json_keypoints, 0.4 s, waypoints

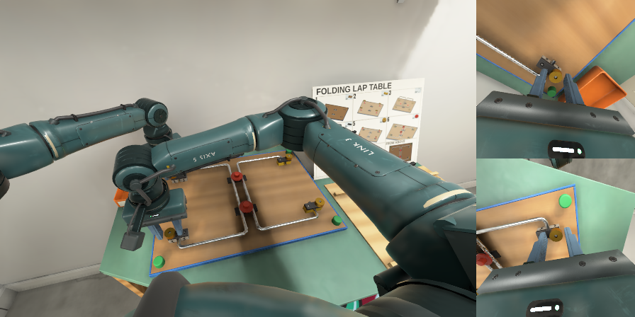R 363 58 52, -1 -1 -100, 9 100 -1, 34. L 562 39 52, 0 -1 -100, -32 95 -1, 33. Base. Head -19 41. Camera 109 -27 469, 71 -24 -66, -32 -95 0
{"right": {"points": [364.1, 59.6, 171.6, 360.0, 31.3, 51.9, 365.1, 85.5, 51.3]}, "left": {"points": [562.7, 40.2, 171.5, 553.6, 64.4, 51.3, 570.8, 13.8, 51.7]}, "base": [0.0, 0.0, 0.000], "head": [-0.330, 0.720]}

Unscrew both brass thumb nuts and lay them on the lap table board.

{"right": {"points": [363.5, 58.9, 171.5, 339.6, 43.2, 51.8, 384.7, 73.6, 51.2]}, "left": {"points": [563.1, 39.9, 171.3, 576.5, 61.6, 51.1, 548.2, 16.2, 51.6]}, "base": [-0.3, -0.2, 0.000]}
